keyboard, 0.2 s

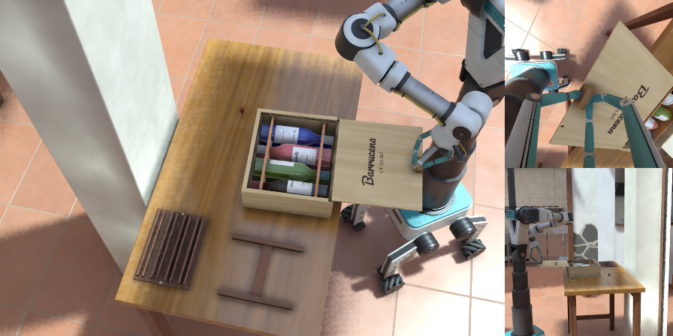R 456 1486 920, -30 95 3, -94 -30 15, 9, tips 0 -24 197, 3 3 199, -3 3 199. Base. Camera 1611, -2 85 52, 100 3 0

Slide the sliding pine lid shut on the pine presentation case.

> a1 f5 z56
